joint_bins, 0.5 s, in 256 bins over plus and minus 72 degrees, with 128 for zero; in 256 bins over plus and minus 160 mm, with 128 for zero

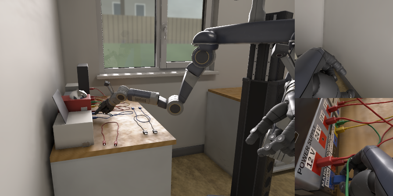R joints 63 31 -20 68 -19 -52 113, 444 -712 803, 72 -36 -59, -56 -80 -20, 1, tips 8 38 123, 16 63 126, 7 45 62, -11 43 56, -22 42 51. L joints -1 27 20 121 4 -91 47, 525 265 996, 56 -47 -68, -65 -76 -1, 18, tips 15 -24 124, 15 -71 125, 6 -43 74, -10 -40 66, -21 -39 60. Torso joints 521. Base. Camera 914 419 1175, -59 -77 -23, -79 61 0

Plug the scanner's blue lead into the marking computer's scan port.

125 129 130 126 125 129 137 0 128 128 128 128 127 127 128 128 128 128 128 128 128 128 128 128 128 128 128 128 128 128 49 128 128 128 128 128 128 128 128 128 128 128 128 128 128 128 128 128 128 128
